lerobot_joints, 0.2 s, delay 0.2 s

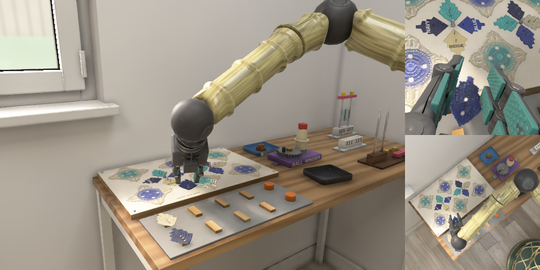R joints 116 14 57 98 79 88 130, 812 -39 83, 42 -51 -75, -77 -63 0, 35. Torso joints 510. Base. Camera 388 571 390, 51 -82 -27, -85 -53 0
{"j1.pos": 115.7, "j2.pos": 14.2, "j3.pos": 57.1, "j4.pos": 98.0, "j5.pos": 79.5, "j6.pos": 88.1, "j7.pos": 130.2, "grip.pos": 31, "t1.pos": 510.1, "forward.pos": 0.0, "left.pos": 0.0, "turn_left.pos": 0.0}

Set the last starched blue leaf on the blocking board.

{"j1.pos": 113.9, "j2.pos": 12.6, "j3.pos": 56.4, "j4.pos": 88.2, "j5.pos": 86.3, "j6.pos": 94.4, "j7.pos": 135.7, "grip.pos": 28, "t1.pos": 510.1, "forward.pos": -0.2, "left.pos": 0.0, "turn_left.pos": 0.0}
